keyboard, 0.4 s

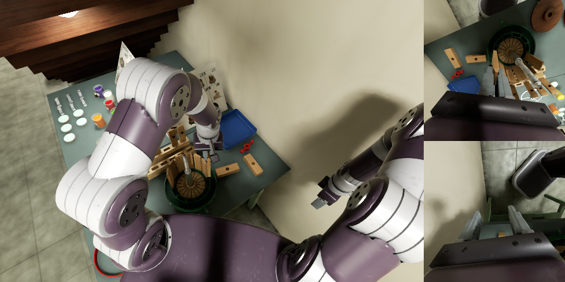R 410 756 253, 0 100 0, -76 0 -65, 60. L -13 656 383, 0 100 0, -100 0 -5, 11. Base. Camera 971, 0 82 57, 100 0 0

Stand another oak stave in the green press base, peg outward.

L> a6 f66 s1 x11
